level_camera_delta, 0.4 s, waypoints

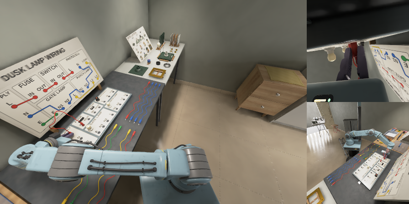R -511 626 278, 17 59 79, -98 0 21, 12. Base. Camera 677, 0 76 65, 100 0 0

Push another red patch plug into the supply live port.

R500505500500500500489 B500500500
